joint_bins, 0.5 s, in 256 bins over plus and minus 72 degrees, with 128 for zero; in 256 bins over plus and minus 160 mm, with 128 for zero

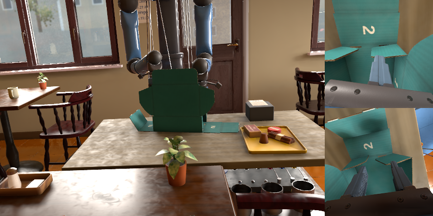R joints -28 -4 112 -3 -105 -49, 383 -63 127, 9 -1 -100, -97 23 -9, 52. L joints -8 7 93 1 -94 -106, 490 155 83, 8 -3 -100, 91 -40 9, 0. Torso joints 743. Base. Camera 1863 85 484, -96 -8 -26, -6 100 -7

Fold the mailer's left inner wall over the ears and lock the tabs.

127 128 128 128 128 128 141 128 128 128 128 128 128 1 128 128 128 128
